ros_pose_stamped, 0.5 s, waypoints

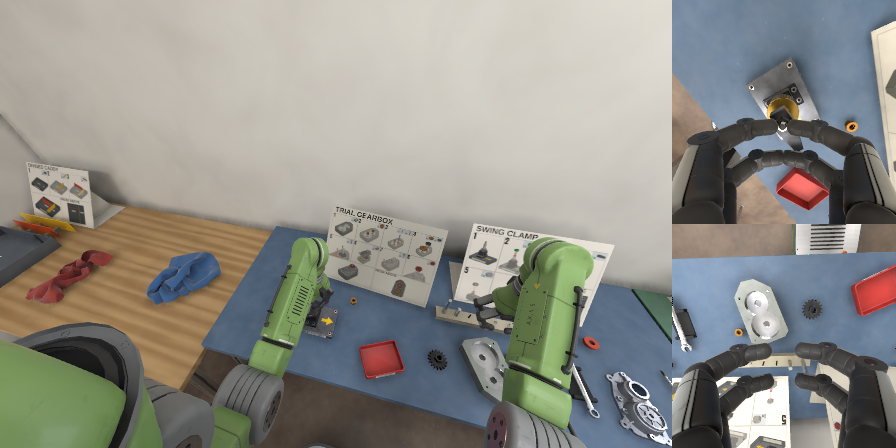R 486 -307 230, 0 0 -100, 0 100 0, 22, tips 18 -19 131, 18 19 130, -18 19 130, -18 -19 131. L 477 178 125, 0 0 -100, 87 -50 0, 8, tips 18 10 130, 18 -14 130, -18 -6 129, -18 6 130. Base. Camera 114 20 832, 72 18 -67, 24 -97 0
right_pose: {position: {x: 0.4855, y: -0.3071, z: 0.2299}, orientation: {x: 0.000, y: -1.000, z: 0.000, w: 0.001}}
right_gripper: {position: 0.0220}
right_thumb: {thumb_x: 0.0184, thumb_y: -0.0192, thumb_z: 0.1308}
right_index: {index_x: 0.0184, index_y: 0.0188, index_z: 0.1305}
right_middle: {middle_x: -0.0184, middle_y: 0.0188, middle_z: 0.1305}
right_ring: {ring_x: -0.0184, ring_y: -0.0190, ring_z: 0.1305}
left_pose: {position: {x: 0.4769, y: 0.1785, z: 0.1251}, orientation: {x: -0.866, y: -0.500, z: -0.001, w: 0.001}}
left_gripper: {position: 0.0078}
left_thumb: {thumb_x: 0.0184, thumb_y: 0.0100, thumb_z: 0.1298}
left_index: {index_x: 0.0184, index_y: -0.0138, index_z: 0.1298}
left_middle: {middle_x: -0.0184, middle_y: -0.0065, middle_z: 0.1294}
left_ring: {ring_x: -0.0184, ring_y: 0.0057, ring_z: 0.1296}
base: {forward: 0.0000, left: 0.0000, turn_left: 0.000}

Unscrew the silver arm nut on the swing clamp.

right_pose: {position: {x: 0.4858, y: -0.3070, z: 0.2299}, orientation: {x: 0.000, y: -1.000, z: 0.000, w: 0.001}}
right_thumb: {thumb_x: 0.0184, thumb_y: -0.0196, thumb_z: 0.1310}
right_index: {index_x: 0.0184, index_y: 0.0188, index_z: 0.1304}
right_middle: {middle_x: -0.0184, middle_y: 0.0188, middle_z: 0.1304}
right_ring: {ring_x: -0.0184, ring_y: -0.0193, ring_z: 0.1304}
left_pose: {position: {x: 0.4915, y: 0.1773, z: 0.1247}, orientation: {x: -0.576, y: -0.817, z: 0.001, w: -0.001}}
left_gripper: {position: 0.0000}
left_thumb: {thumb_x: 0.0184, thumb_y: 0.0073, thumb_z: 0.1285}
left_index: {index_x: 0.0184, index_y: -0.0097, index_z: 0.1285}
left_middle: {middle_x: -0.0184, middle_y: -0.0029, middle_z: 0.1276}
left_ring: {ring_x: -0.0184, ring_y: 0.0016, ring_z: 0.1275}
base: {forward: 0.0001, left: -0.0001, turn_left: 0.000}
